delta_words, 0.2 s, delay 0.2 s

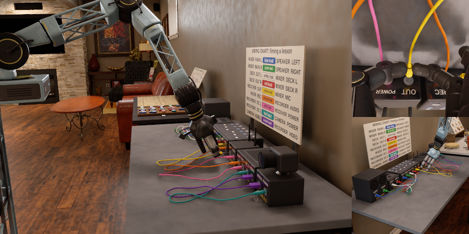R 148 425 1289, 40 91 10, -16 -4 99, 7, tips 0 -17 158, 30 94 177, 0 13 161, -30 94 177. Camera 469, -1 20 98, 100 3 0

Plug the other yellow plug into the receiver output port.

R right 9 down 3 away 1 tipaway 0 close 7t500509494i500499500m500483489r500500500
